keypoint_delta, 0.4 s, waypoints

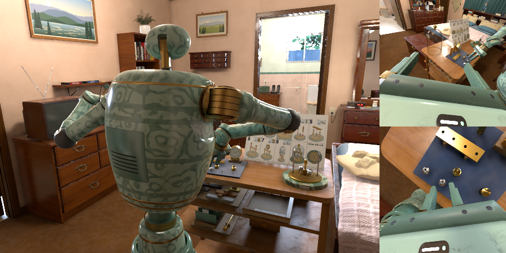R 110 479 1218, -20 87 44, 91 0 42, 30. L -338 205 1384, 92 26 29, 27 11 -96, 110. Base. Camera 537, -1 23 97, 100 2 0

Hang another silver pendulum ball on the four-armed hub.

R492533516 L500500500 B500500500
